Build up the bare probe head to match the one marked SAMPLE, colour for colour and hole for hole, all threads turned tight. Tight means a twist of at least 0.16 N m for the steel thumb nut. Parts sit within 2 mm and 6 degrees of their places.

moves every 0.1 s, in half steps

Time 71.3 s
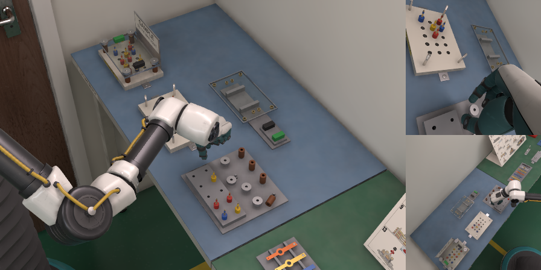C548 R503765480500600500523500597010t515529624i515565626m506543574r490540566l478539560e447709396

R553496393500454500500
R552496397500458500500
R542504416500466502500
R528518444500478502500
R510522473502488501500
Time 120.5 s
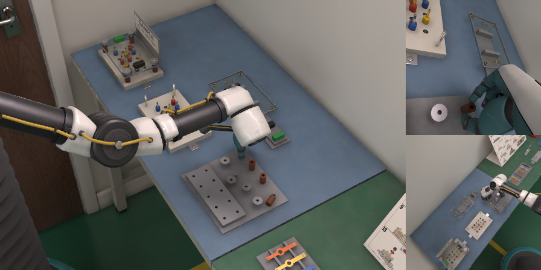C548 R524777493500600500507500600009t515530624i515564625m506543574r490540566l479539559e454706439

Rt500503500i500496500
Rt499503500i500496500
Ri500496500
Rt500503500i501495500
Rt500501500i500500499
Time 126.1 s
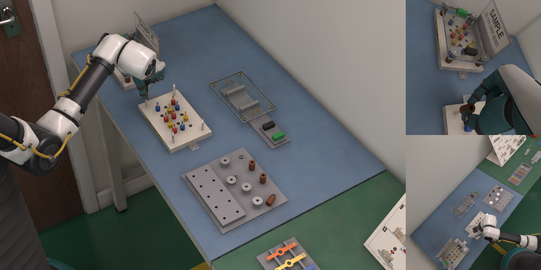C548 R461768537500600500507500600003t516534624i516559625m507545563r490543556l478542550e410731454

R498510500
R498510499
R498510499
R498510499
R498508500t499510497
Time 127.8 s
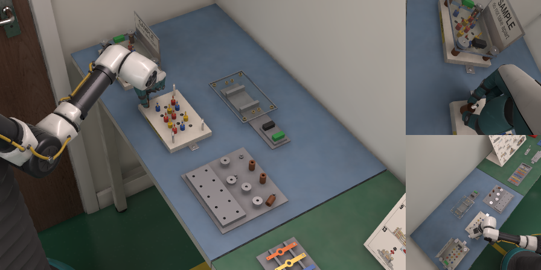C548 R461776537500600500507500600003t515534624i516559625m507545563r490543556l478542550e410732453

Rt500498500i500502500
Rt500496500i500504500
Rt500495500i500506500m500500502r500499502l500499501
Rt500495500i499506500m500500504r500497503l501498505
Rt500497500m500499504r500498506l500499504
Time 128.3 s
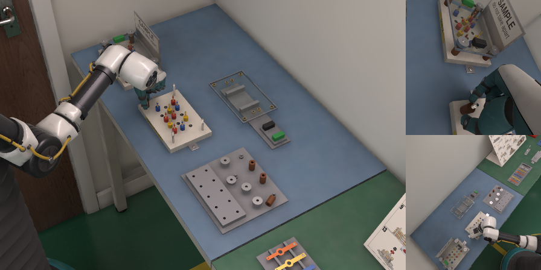C548 R461776537500600500507500600012t515528624i516565625m507545565r490542557l478541552e410732453

Rm500499507r500499504l501498504
R496486499m500500504r500500503l501499504
R496464499m500501504r500500502l501499504
R508444492500502500500i500499500m500500502r500500502l500500504
R527434477500506500500m500500502r500500502l500500502
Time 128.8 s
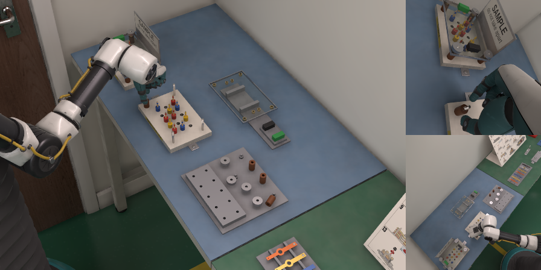C548 R462769536500600500508500600014t515527624i515567625m507544572r490540563l478539559e410732453

R553446457500512500500m500500502r500500502
R574470439500516500500r500500502
R588488430500520500500m499500502r500500502
R592496427500524500500
R590496427500526500500
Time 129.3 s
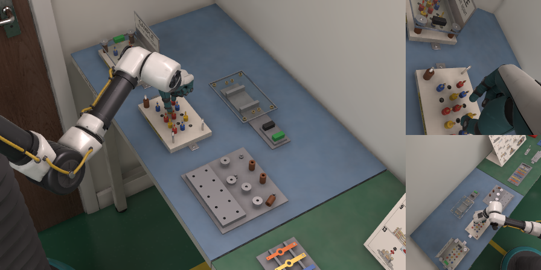C548 R481764521500600500524500597013t515527624i515567625m506544574r490540566l478539559e424730440

R590496427500526500500
R590496427500526500500
R591498425500526500500
R591496425500528500500
R592496427500526498500
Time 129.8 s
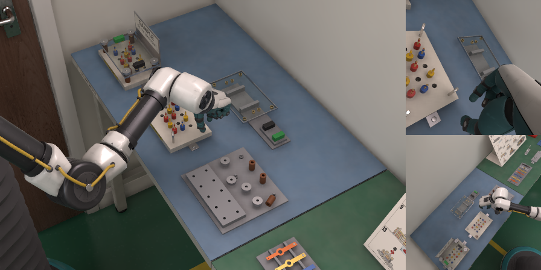C548 R504764503500600500545500589013t515527624i515567625m506544574r490540566l478539559e438724426

R592496427500526498500
R590496427500524498500
R588498430500524500500
R587504432500522500500
R569514445500516498500
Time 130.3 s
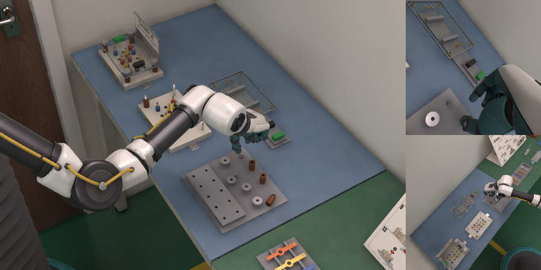C548 R527765486499600500561500579013t515527624i515567625m506544574r490540566l478539559e447715419

R539530466500508498500
R513530487
R500518498
hold
R496496501
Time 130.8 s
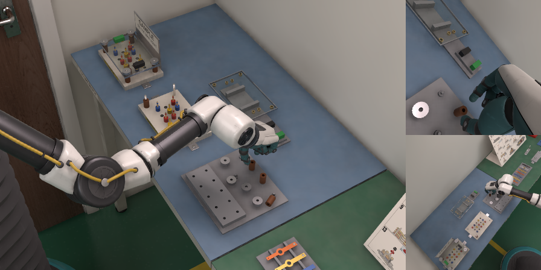C548 R530770483500600500563500578013t515527624i515567625m506544574r490540566l478539559e448715420

hold
R498500499
R498510500
R498524500
R496530501
R496528501
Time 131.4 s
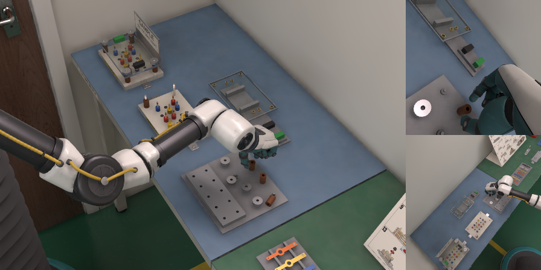C548 R530775483500600500563500578013t515527624i515567625m506544574r490540566l478539559e448715422

R496514501
hold
R498496500
R498496499
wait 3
R498494500
hold
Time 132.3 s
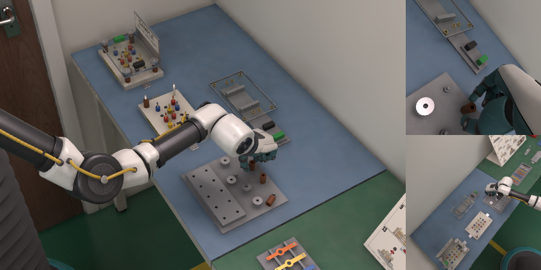C548 R530777483500600500563500578013t515527624i515567625m506544574r490540566l478539559e447716424

hold
R498496499
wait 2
Rt500504500i500495500
hold
Rt500504500i500494500
Rt500504500i501494500
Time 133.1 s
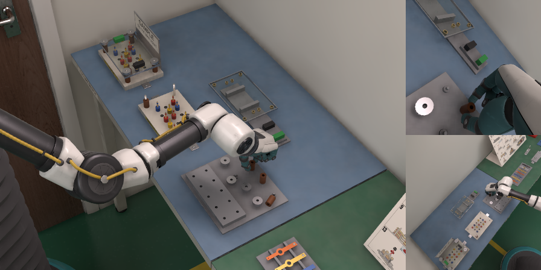C548 R530777483500600500563500578008t515530624i515563626m506544574r490540566l478539559e447716424

Ri501494500
Rt500503500i501494500
Rt500501500i500496499
Rt501506498i501493497m500499498r500500499l500500499
Rt501510496i502489495m501500497r500500497l501500497
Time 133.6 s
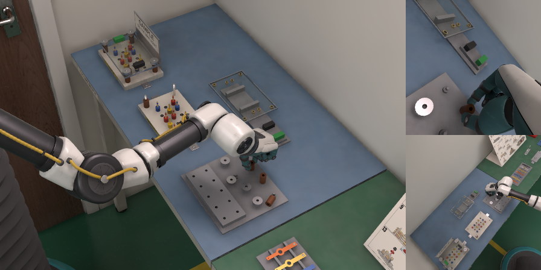C548 R530777483500600500563500578005t515532625i516559626m506544574r490540566l478539559e447716424

Rt501512496i502489496
R498486499i502489496m500500497r500500497
R496466499m500500497r500500497l501501497
R495440503m500500497
R488418509m500500497r500500497
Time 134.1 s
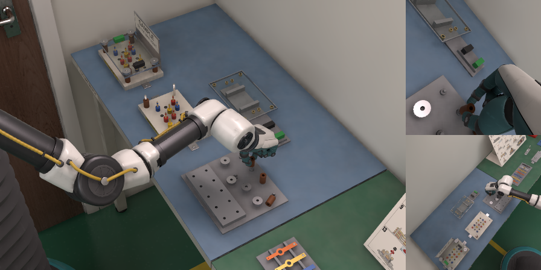C548 R530772483500600500563500578003t515533624i517558625m506544569r490540561l479540555e448715421

R474422529m500500497r500500497l500500498
R450450559
R433482582m500500497r500501497l500500498
R427494591
R427496591
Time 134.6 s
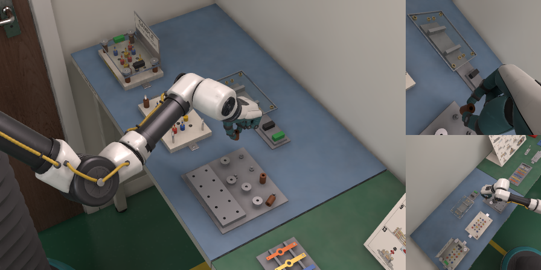C548 R519762497500600500563500578003t515533624i517558625m506544565r490541557l479540552e444719426

R427496591m500501498r499501499l500501499
R429498589
R427496589
R426496587t502511497r500502499l500501499
R427496589
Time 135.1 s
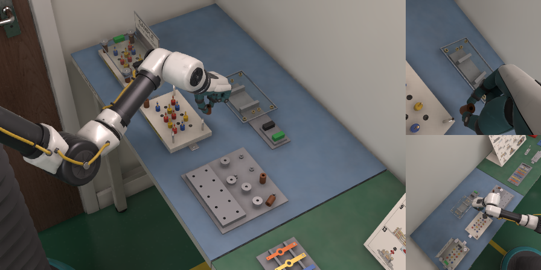C548 R502762519500600500563500578003t515533624i517558625m506545563r490542556l478541551e431726444

R429496589
R428498587
R430496584
R431496582
R441500572
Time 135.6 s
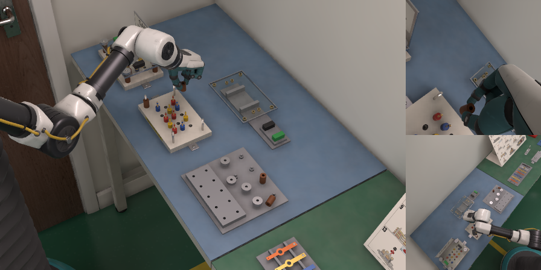C548 R487762538500600500563500578003t516533624i517558625m506545563r490543556l478542550e418725462

R457508551
R474510529502500500500
R486506511
hold
hold
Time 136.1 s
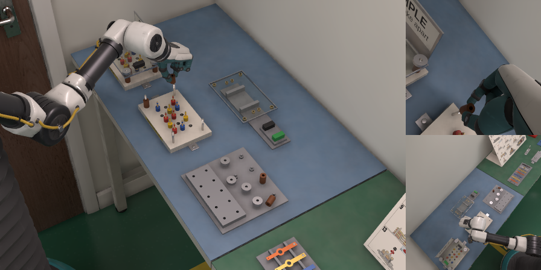C548 R479764548500600500563500578003t516533624i517558625m506545563r490543556l478542550e413723468

hold
hold
R498500500
R502504500
R502508500
R502508500
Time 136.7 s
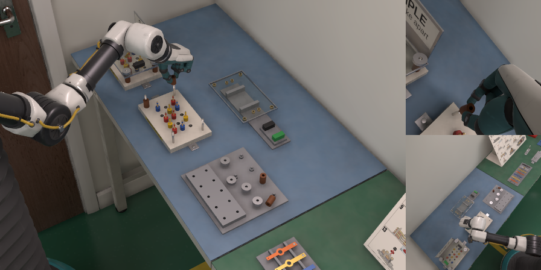C548 R479765548500600500563500578003t516533624i517558625m506545563r490543556l478542550e414723468

R498508500
R498508499
R498510499
R498510499
R498508499
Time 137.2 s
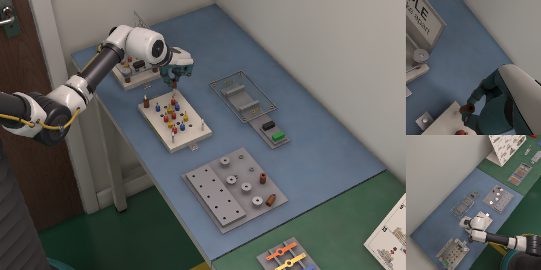C548 R480768548500600500563500578003t516533624i517558625m506545563r490543556l478542550e414723468

R498508499
R498510499
R498510500
R498508500
R498508499
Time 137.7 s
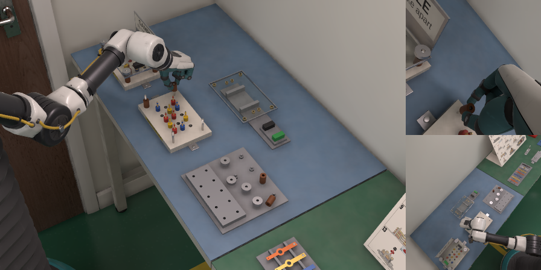C548 R480771548500600500563500578003t516533624i517558625m506545563r490543556l478542550e414723468

R496508499
R496510499
R496510499
R498510499
R498510499
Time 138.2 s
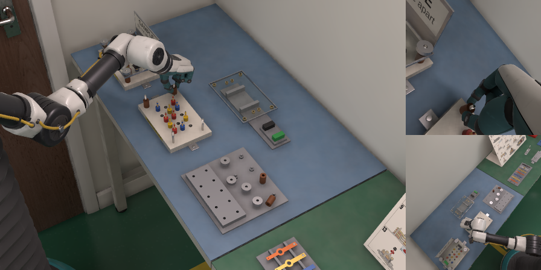C548 R480774548500600500563500578003t516534624i517558625m506545563r490543556l478542550e414723467

R498508499
R498504499
hold
hold
hold
